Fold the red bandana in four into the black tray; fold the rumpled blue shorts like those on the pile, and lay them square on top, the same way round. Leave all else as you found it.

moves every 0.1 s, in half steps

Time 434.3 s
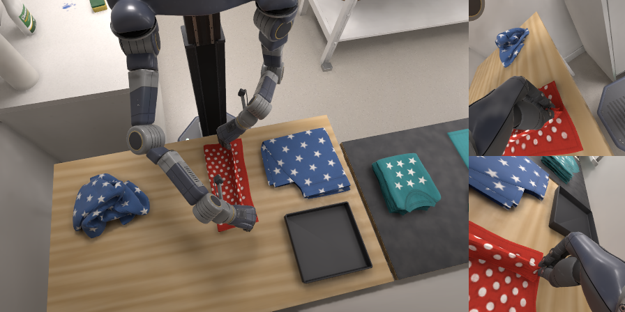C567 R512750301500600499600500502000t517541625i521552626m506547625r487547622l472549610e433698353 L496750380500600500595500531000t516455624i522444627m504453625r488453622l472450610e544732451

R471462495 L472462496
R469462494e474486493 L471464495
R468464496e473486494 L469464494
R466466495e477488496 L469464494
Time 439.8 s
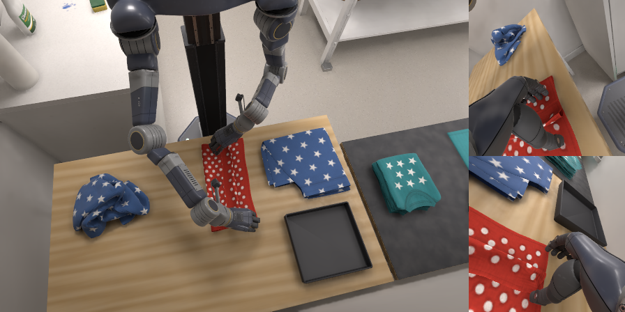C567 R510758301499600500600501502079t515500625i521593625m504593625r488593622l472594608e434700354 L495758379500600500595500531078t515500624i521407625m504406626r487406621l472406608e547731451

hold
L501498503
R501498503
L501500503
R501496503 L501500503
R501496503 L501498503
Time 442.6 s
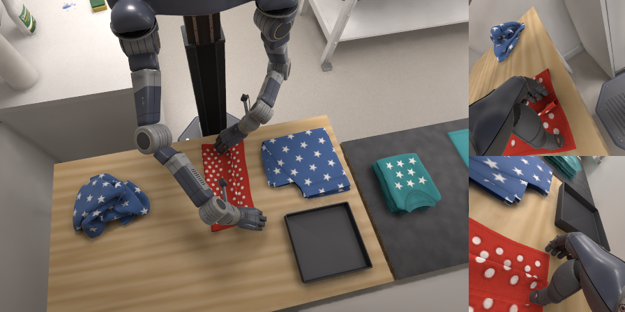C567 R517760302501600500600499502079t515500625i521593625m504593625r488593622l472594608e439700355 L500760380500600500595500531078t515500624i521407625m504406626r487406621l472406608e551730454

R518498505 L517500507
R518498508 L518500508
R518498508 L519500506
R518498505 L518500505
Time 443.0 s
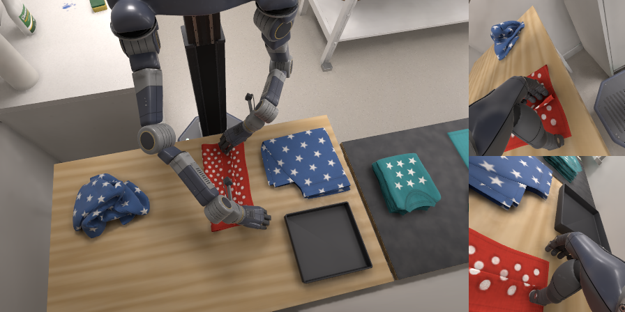C567 R521760303501600500600499502079t515500625i521593625m504593625r488593622l472594608e442699355 L504760381500600500595500531078t515500624i521407625m504406626r487406621l472406608e553729456

R518498505 L518498505
R517498507 L518498505
R517500507 L519500506
R515500506 L519500506e512494507
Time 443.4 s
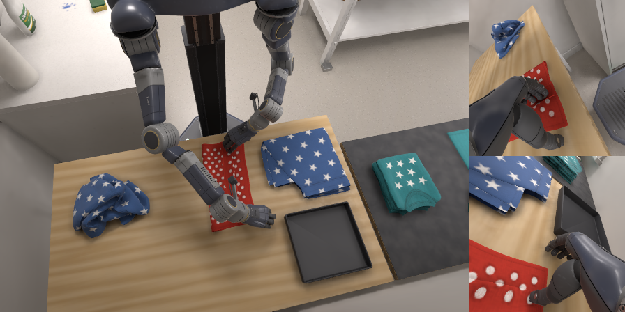C567 R525760304501600500600499502079t515500625i521593625m504593625r488593622l472594608e445698355 L509760382500600500595500531078t515500624i521407625m504406626r487406621l472406608e555728458

R513498505 L515500506
R511498504 L511500504
R507498504 L510500503
R505498503 L505498503
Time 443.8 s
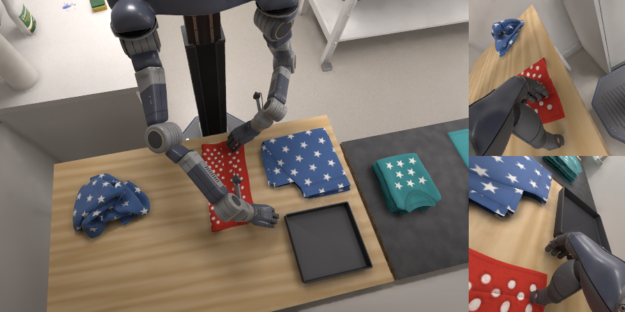C567 R528760305500600500600500502079t515500625i521593625m504593625r488593622l472594608e448697355 L512760383500600500595500531078t515500624i521407625m504406626r487406621l472406608e557727460

hold
L499500502
hold
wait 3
R496498503
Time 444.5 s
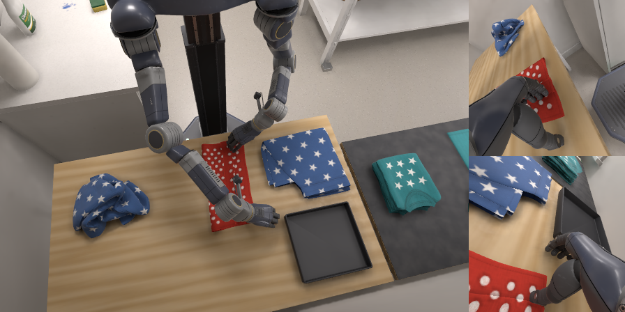C567 R529760305501600500600499502079t515500625i521593625m504593625r488593622l472594608e448697355 L512760383500600500595500531078t515500624i521407625m504406626r487406621l472406608e557727460

hold
R496498503
hold
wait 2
R499494502 L499496502
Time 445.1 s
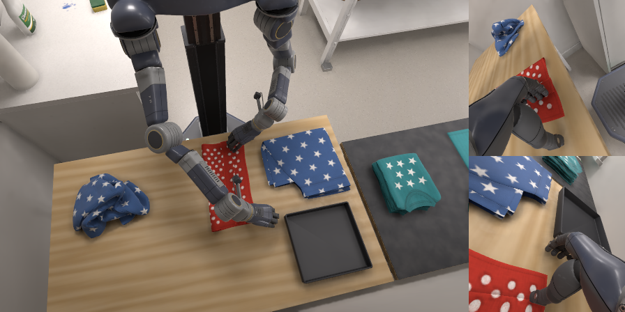C567 R528760305501600500600499502079t515500625i521593625m504593625r488593622l472594608e448697355 L512760383500600500595500531078t515500624i521407625m504406626r487406621l472406608e557727460

R497490501500498500500e498490492 L497492501499500497500
R494486499 L495486502
R490482497499498497500 L493484501502500497500
R487482495500496496500 L489484499502498497500
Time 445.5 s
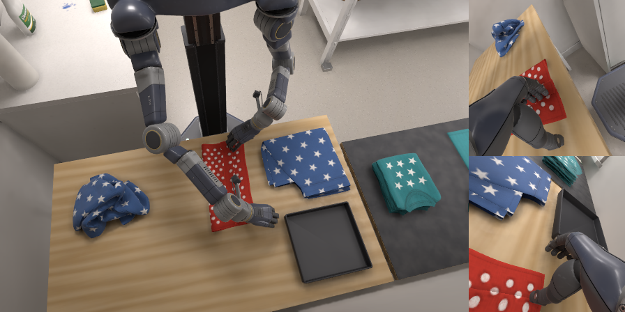C567 R527757304501600500600499503079t515500625i521593625m504593625r488593622l472594608e446696353 L511758383502600500595498531078t515500624i521407625m504406626r487406621l472406608e555728458

R482484495501494494500 L482484499500500496500
R476490493500494496500 L480490498501500494500
R473496494500494496500 L477496496
R473498494500496496500 L477498496502500497500
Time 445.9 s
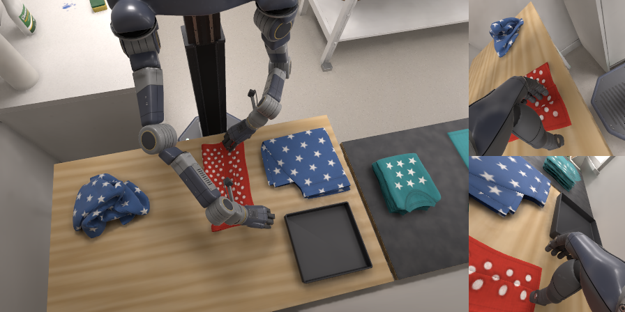C567 R523755303505600500600495508079t515500625i521593625m504593625r488593622l472594608e443697353 L508756382505600501595495532078t515500624i521407625m504406626r487406621l472406608e552730455

R474500493500498496500 L478500499500500496500
R481508496500498496500 L484508500500500496500
R488514500 L491514500
R495512502 L496514500501500498500
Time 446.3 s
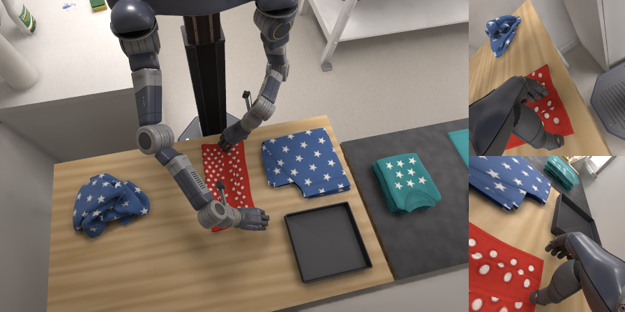C567 R519757301508600501599492509079t515500625i521593625m504593625r488593622l472594608e441698354 L504757381508600502595492531078t515500624i521407625m504406626r487406621l472406608e550730453

R499506502 L499510502
R499502502
hold
hold
R498500503
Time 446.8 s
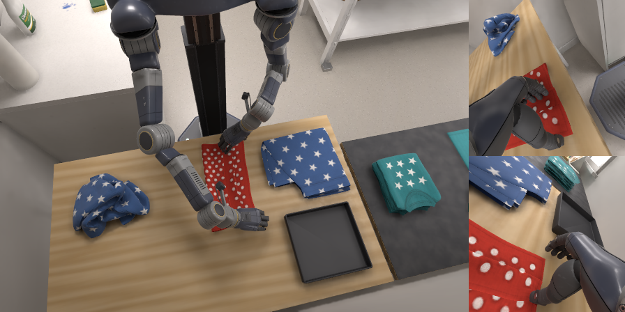C567 R519758301508600501599492509079t515500625i521593625m504593625r488593622l472594608e441698354 L504758381508600503595491531078t515500624i521407625m504406626r487406621l472406608e550730453

L499502502
R499502502 L499506502
R499502502501500498500 L499508502
L501506503
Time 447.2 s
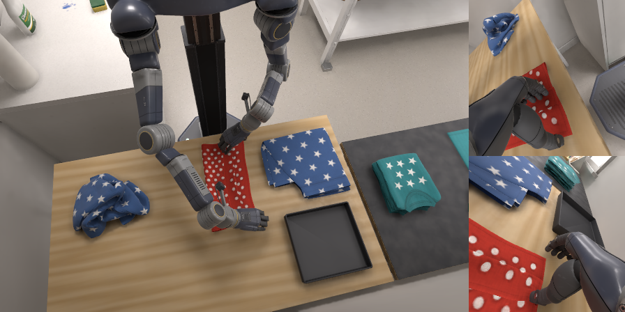C567 R519759301508600501599492509079t515500625i521593625m504593625r488593622l472594608e441698354 L504760381508600502595491531078t515500624i521407625m504406626r487406621l472406608e551730453

L501504503
R499500502
L499504502
R501500503
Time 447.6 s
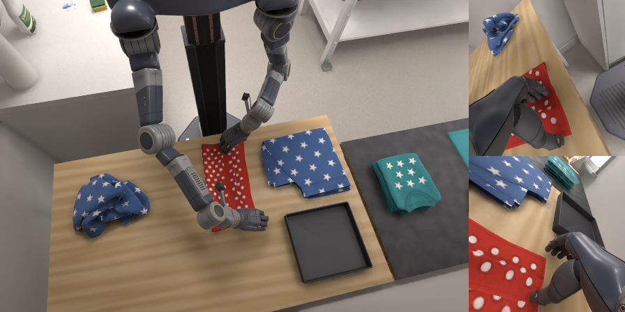C567 R519759301508600501599491509079t515500625i521593625m504593625r488593622l472594608e442698354 L504760381508600502595492531078t515500624i521407625m504407625r487406621l472406608e551730453

hold
L502504501
R499500502 Lm501500500
hold
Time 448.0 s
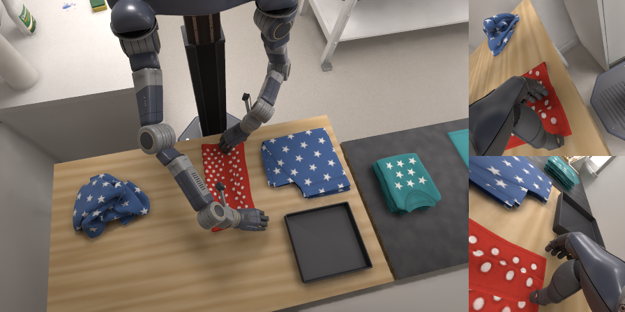C567 R519760301508600501599492509079t515500625i521593625m504593625r488593622l472594608e442698354 L504760381507600502595492531078t515500624i521407625m504407625r487406621l472406608e551730453

hold
hold
R501498503 L503504504
R505500503 L507504504
R509500505 L511502504
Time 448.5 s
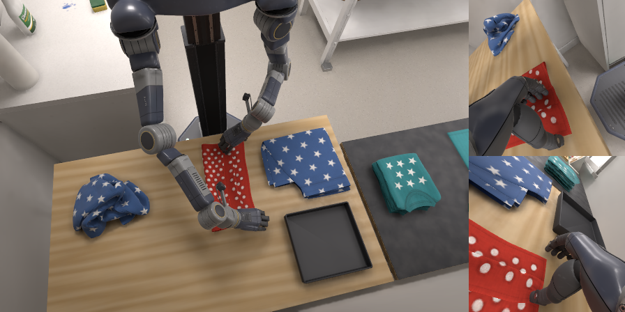C567 R520760301508600501599491509079t515500625i521593625m504593625r488593622l472594608e442698354 L505760381507600502595492531079t515500624i521406625m504406625r487406621l472406608e551730454

R510498506 L513502505i499501501m500501501
R511500504 L513504505m499501501
R511500504 L513504505
R511500504 L515504506i500502500m499503500
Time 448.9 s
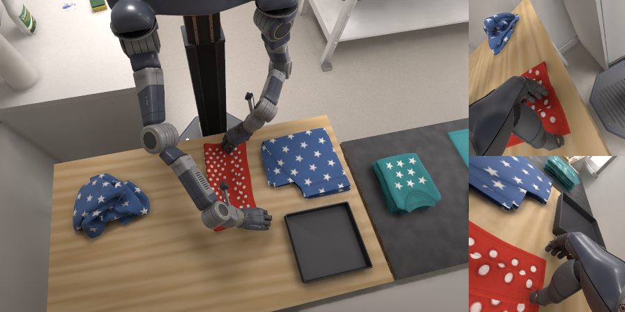C567 R522760302508600501599492509079t515499625i521593625m504593625r488593622l472594608e444698354 L507760382507600502595493531080t515500624i520406626m504405625r487406621l472406608e553729455

R511500504t500501500 L513502505m500503500
R511502504 L514502503i500502500m500503500
R509502505t500502500 L514502503
R506502506 L511502504
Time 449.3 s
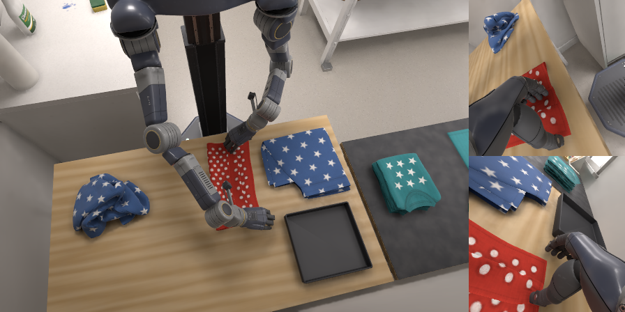C567 R525760302508600501599492509080t515499624i521593625m504593625r488593622l472594608e447697354 L510760382507600502595492531078t515500624i521407626m504407625r487406621l472406608e553729456

hold
R501502503t501503500
Lm501501500
Rt501503500 Li501501499
Rt500503500
hold
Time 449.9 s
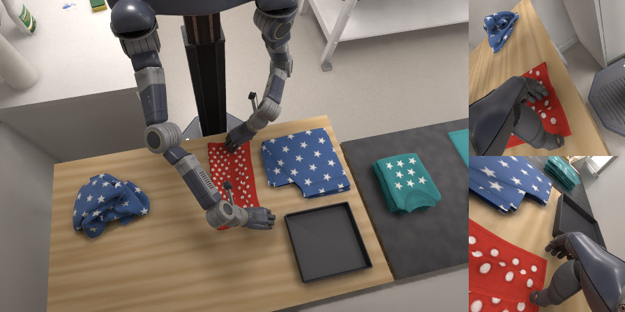C567 R525760302508600501599492509079t515500624i521593625m504593625r488593622l472594608e447697354 L510760382508600502595492531077t515500624i521407625m504407625r487406621l472406608e554729456

Rt500503501
Li500500501
Lm500500501
hold
R496500503t500508500i500494500m500493500r500494500l500493502 L499500502t500492500i500508500m500507500r500508500l500507502
R495494502500500500500t500512500i500488500m500488500r500489500l500488502 L496494503t500486500i500511500m500512500r500513500l500512502
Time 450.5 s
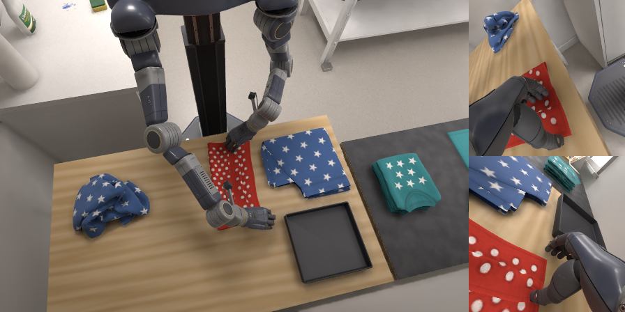C567 R525760302508600501599492509075t515502625i521592625m504591625r488592622l472591608e447697354 L510760383508600502595492531074t515498624i521409626m504409626r487408621l472409609e554729456

R492484502t500511500i500488500m500488500r500489500l500488501 L493484501t500487500i500511500m500512500r500513500l500512501
R487470502499500502500t500510500i500489500m500488500r500489500l500492499 L487470499499502502500t500488500i500512500m500512500r500511500l500507499
R477464501498500503500t500509500i500495500m500495500r500495500l500499499 L477464496t500494500i500504500m500502500r500505500l500502499
R463466496500500504500t500502500i500495500m500495500r500495500l500498500 L463468493500500504500t500501500i500502500m500502500r500501500l500499500
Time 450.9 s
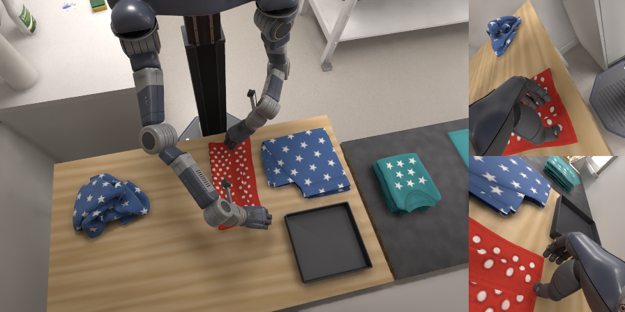C567 R522755302506600500599494509046t515516625i521577626m504577625r488578622l473579609e442697353 L508755382507600502595493531044t515482624i521423626m504423626r487423621l473421609e549730453

R451474493500500504500t500503500r500496500l500498500 L450476490499500506500t500501500i500502500m500501500r500502500l500502500
R446482490500500504500t500505499i500496499r500493500l500494500 L444486489499500506500t501485498i499510499m500506499
R443492491500500504500t500501500i500499500r500499500l500499500 L442492488498500503500t500499500i500502500m500502500r500501500l500500499
R441494490500500504500t500501500 L442494488498500503500t500494499i500504499m500503499r500501500l500501500
